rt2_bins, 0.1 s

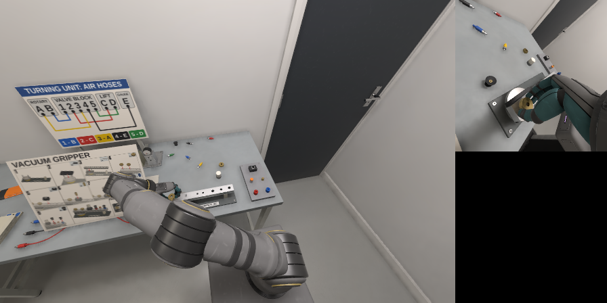R 361 307 937, 0 0 -100, 28 -96 0, 24, tips 14 21 105, 18 58 105, 3 57 106. Base. Camera 18 143 1518, 68 -15 -72, -21 -98 0

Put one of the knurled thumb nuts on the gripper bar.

0 128 128 128 128 128 156 168 128 127 128 128 129 128 128 129 128 128 128 128
